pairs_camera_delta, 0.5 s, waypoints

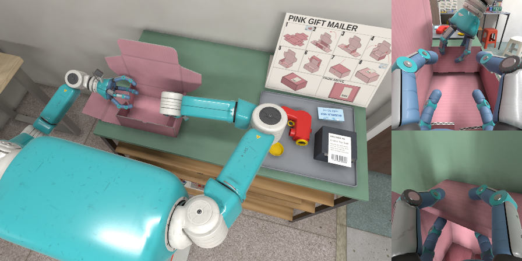R -60 -91 975, 7 -5 100, -85 52 8, 56, tips 0 -30 123, 30 0 123, 0 39 125, -30 0 123. L -243 -135 943, 96 27 -3, -12 32 -94, 71, tips 0 42 123, 42 0 123, 0 -43 123, -43 0 124. Base. Camera 1723, -2 -44 -90

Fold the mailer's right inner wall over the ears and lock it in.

R: position x=+17 y=+18 z=+22 rotation rx=-4.9 ry=+15.5 rz=-7.4 grip=-8 thumb thumb_x=+0 thumb_y=+0 thumb_z=+0 index index_x=+0 index_y=+0 index_z=+0 middle middle_x=+0 middle_y=-9 middle_z=-1 ring ring_x=+0 ring_y=+0 ring_z=+1 | L: position x=+1 y=+4 z=+11 rotation rx=-0.4 ry=+1.2 rz=-0.3 grip=+4 thumb thumb_x=+0 thumb_y=-1 thumb_z=+0 index index_x=+0 index_y=+0 index_z=+0 middle middle_x=+0 middle_y=-3 middle_z=+0 ring ring_x=-4 ring_y=+0 ring_z=-1 | base forward=+0 left=+0 turn_left=+0.0
